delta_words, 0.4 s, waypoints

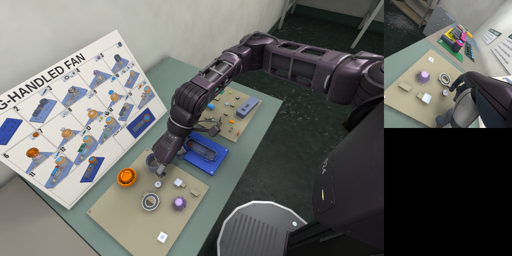R -63 500 252, 0 100 0, -68 0 -73, 34, tips 13 8 96, 13 71 97, 5 37 62, -8 34 55, -18 33 50. Base. Camera 561, -2 79 61, 100 2 0

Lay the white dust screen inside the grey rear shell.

R left 58 up 2 near 72 cw 5 close 2t500501498i501496495m500500501r500500500l500500500 B500500500
